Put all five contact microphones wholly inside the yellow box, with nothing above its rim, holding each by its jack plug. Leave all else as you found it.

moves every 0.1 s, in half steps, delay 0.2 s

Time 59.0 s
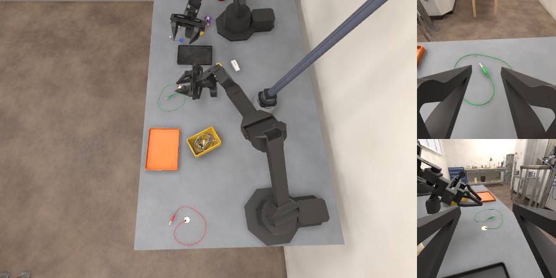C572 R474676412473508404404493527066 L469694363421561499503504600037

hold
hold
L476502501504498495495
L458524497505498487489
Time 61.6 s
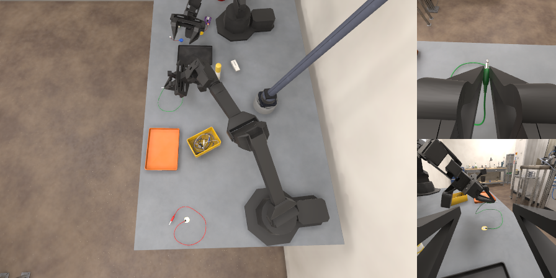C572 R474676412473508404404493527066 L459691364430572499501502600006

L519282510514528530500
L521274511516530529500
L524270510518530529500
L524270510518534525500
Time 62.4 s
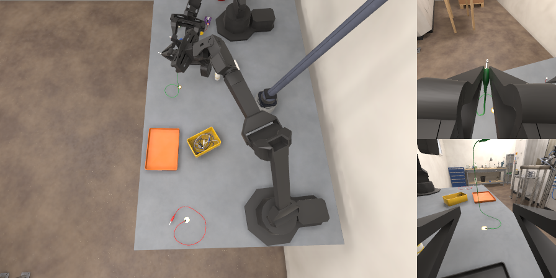C572 R474676412473508404404493527066 L464647370421556527533502594006

L524282490526538526500
L521294491525532528500
L520308489526526531500
L527318466527512529500
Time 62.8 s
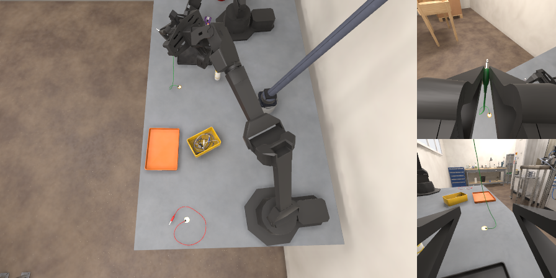C572 R474676412473508404404493527066 L466625372426549546554501584006

L535332439524498525500
L540328410522486520500
L545330393518482514500
L541368393509484504500
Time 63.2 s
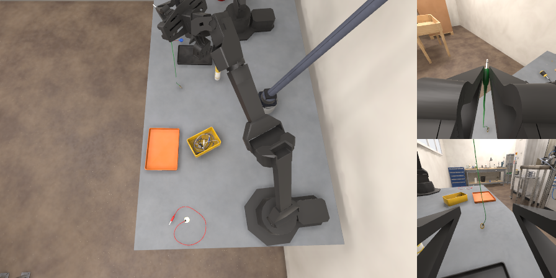C572 R474676412473508404404493527066 L468607372426537557561501579006

L535404396502490496500
L537426392497496488500
L541442383493500482500
L543454366493496480500
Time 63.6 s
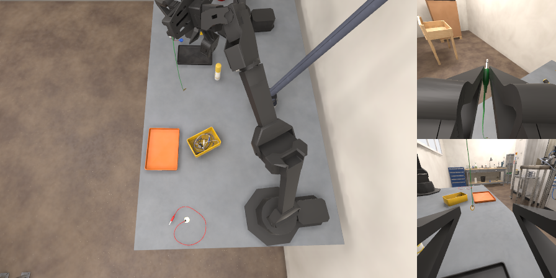C572 R474676412473508404404493527066 L472593361421535551555501584006

L547460353496490483500
L546464344497484486500
L546468344499482487500
L543474362497486488500
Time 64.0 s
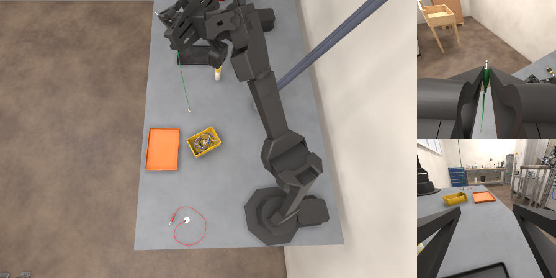C572 R474676412473508404404493527066 L476592346425548547553501585006

L541476383497492488500
L538474399
L534472408503500499500
L534472410506504502500
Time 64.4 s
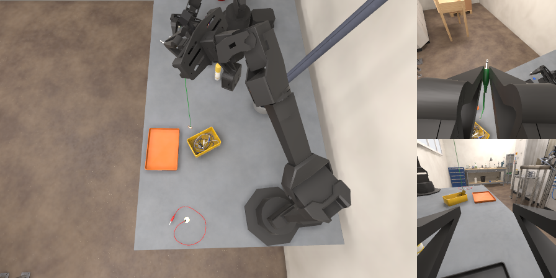C572 R474676412473508404404493527066 L481593327427556538547500588006

L533470412
L531470422507504505500
L527472436
L521474455
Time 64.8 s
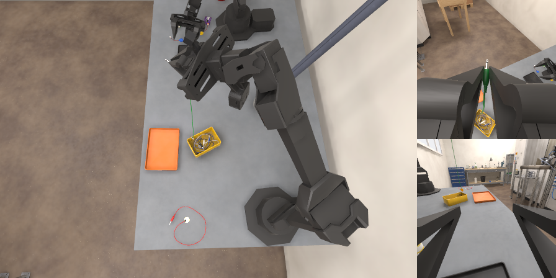C572 R474676412473508404404493527066 L484593316429559538548500588006

hold
hold
hold
hold
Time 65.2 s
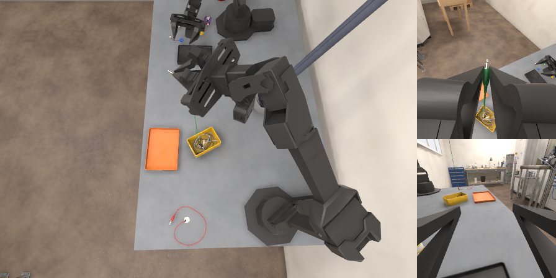C572 R474676412473508404404493527066 L486592310429559539548500588006

hold
hold
hold
hold
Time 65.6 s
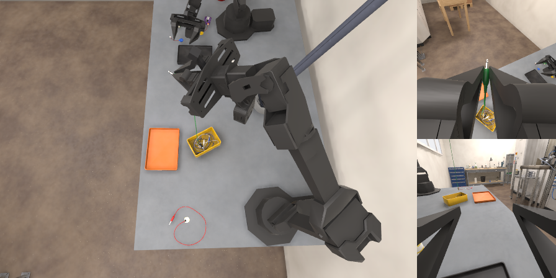C572 R474676412473508404404493527066 L486593310429559539548500588006

hold
hold
hold
hold
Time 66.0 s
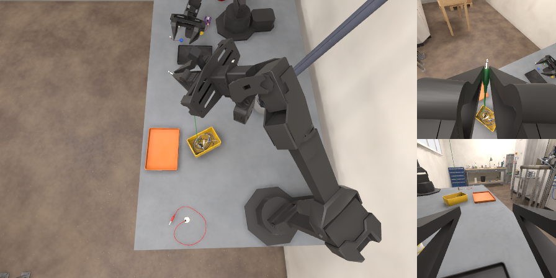C572 R474676412473508404404493527066 L486593310429559539548500588006

hold
hold
hold
hold
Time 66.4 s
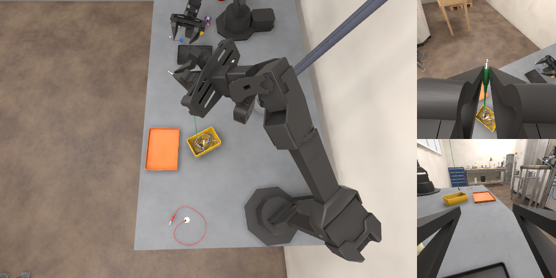C572 R474676412473508404404493527066 L486593310429559539548500588006

L516484483
L522494483
L533508488
L545518497
